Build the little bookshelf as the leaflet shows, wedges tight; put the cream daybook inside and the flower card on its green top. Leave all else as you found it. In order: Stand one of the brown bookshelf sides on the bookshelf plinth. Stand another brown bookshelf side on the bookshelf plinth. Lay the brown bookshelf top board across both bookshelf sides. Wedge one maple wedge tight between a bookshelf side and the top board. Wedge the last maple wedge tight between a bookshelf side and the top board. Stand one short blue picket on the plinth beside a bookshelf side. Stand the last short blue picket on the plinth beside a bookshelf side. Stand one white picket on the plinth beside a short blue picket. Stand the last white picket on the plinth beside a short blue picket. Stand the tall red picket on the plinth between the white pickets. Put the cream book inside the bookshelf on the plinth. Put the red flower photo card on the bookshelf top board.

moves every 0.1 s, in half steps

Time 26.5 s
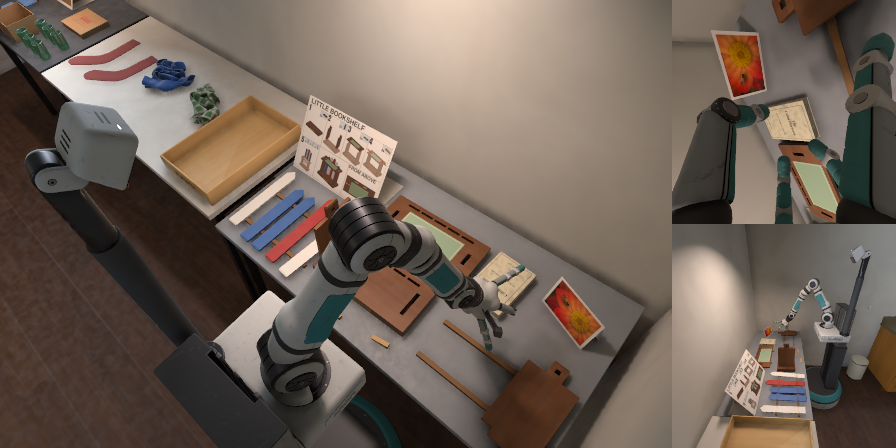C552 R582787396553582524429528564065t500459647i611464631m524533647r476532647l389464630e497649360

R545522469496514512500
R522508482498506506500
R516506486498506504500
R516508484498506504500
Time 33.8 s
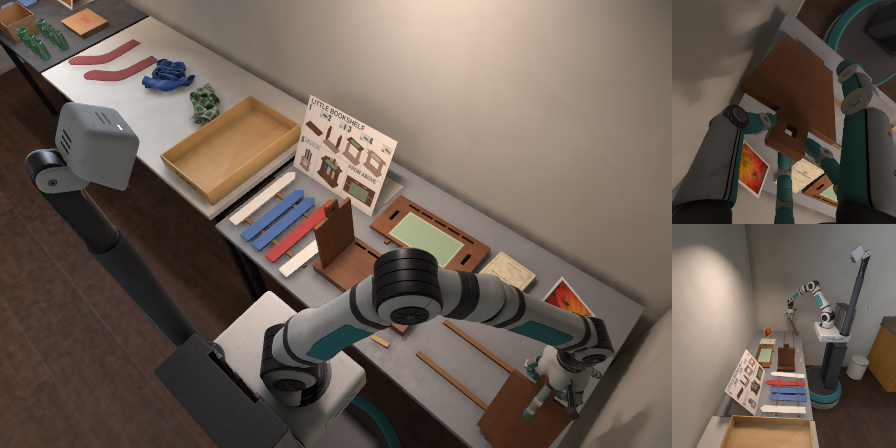C552 R596773337501600501457500590037t500471646i591470644m518527646r489516642l400467640e512656341

R433466439i497501501
R437474443
R445482451
R457488461
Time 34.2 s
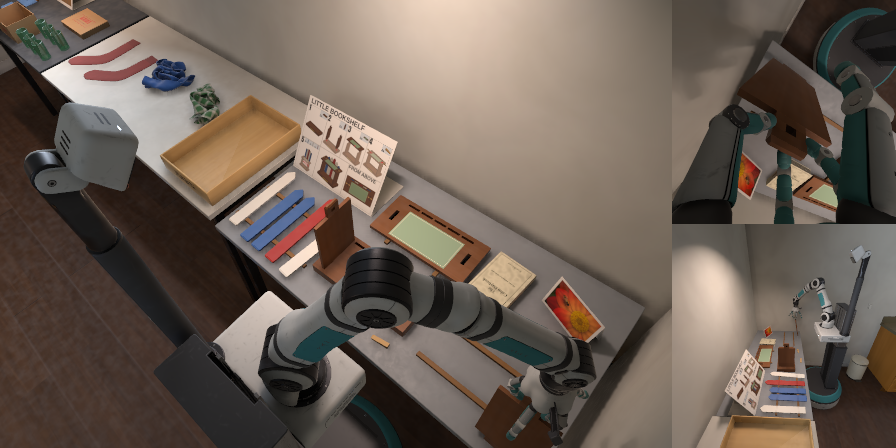C552 R583768326501600501457500590037t500471646i589471645m518527646r489515642l400467640e501648337

R471492473
R482496484
R490496492
hold
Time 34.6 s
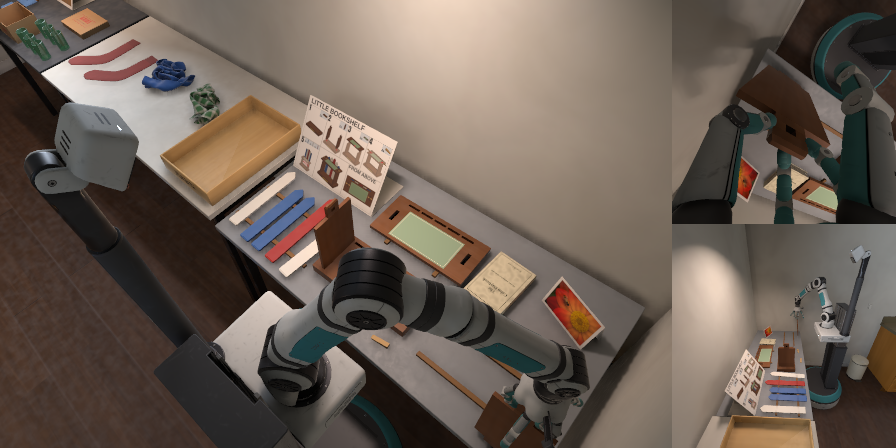C552 R580768323500600500457500590037t500471646i589471645m518527647r489515642l400467640e497647335

hold
R498498500
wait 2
R498496500
hold
R498492500
R496488502
R494482506500498500500
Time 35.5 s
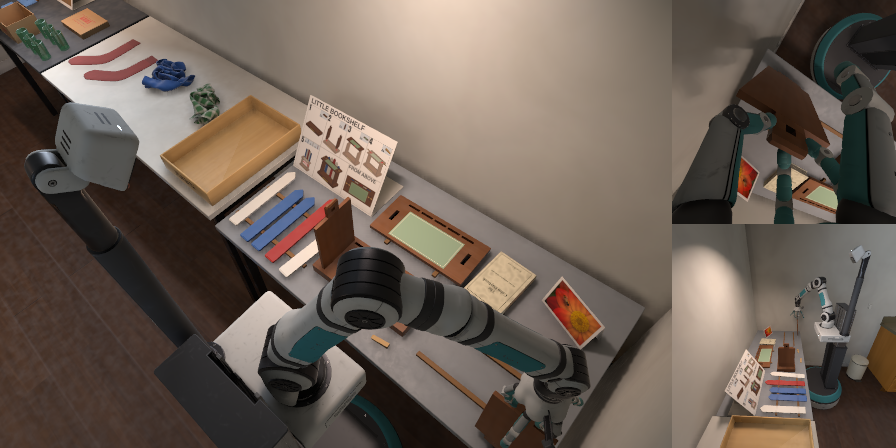C552 R580767323500600500457500590037t500471646i589471645m518527647r489515642l400467640e497646335

R490478512500494500500
R486474522500490500500
R479472534500486502500
R471474545500480502500t500511495m494483493
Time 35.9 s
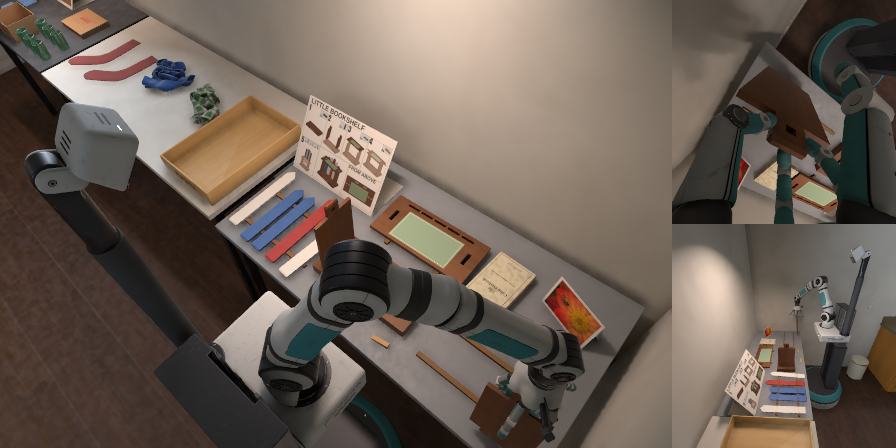C552 R577762329500600500449500586037t500471646i589471645m518527647r489515642l400467640e493644337

R465474559500474500500
R457478571500468500500
R450480581500464500500
R448484587500460502500
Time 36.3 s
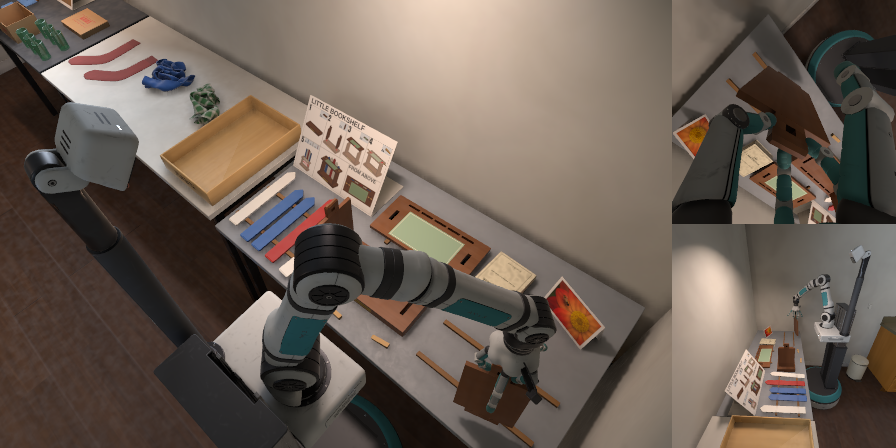C552 R567758345500600500429500570037t500471646i589471645m518527647r489515642l400467640e483640342

R446484591500458502500
R446486591502458502500
R444486591502458500500
R444488593502458500500
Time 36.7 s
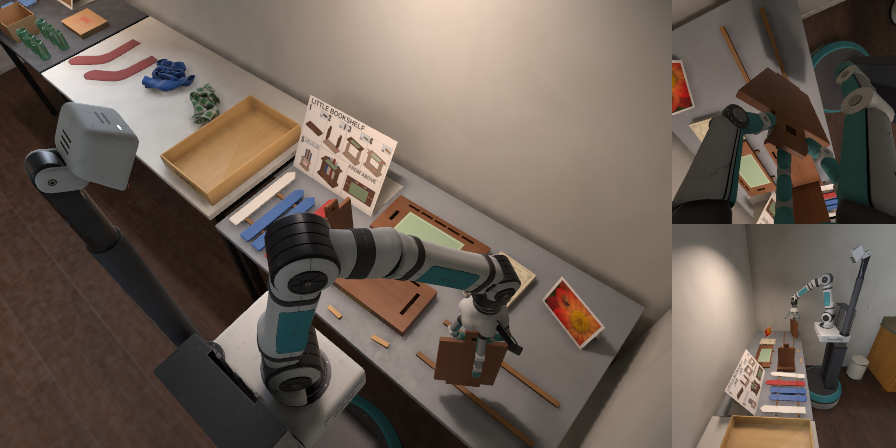C552 R556755366500600500410500544037t500471646i589471645m518527647r489515642l400467640e473638346

R446488593502458502500
R446488593500458502500
R446488593500458502500
R446488593502458502500
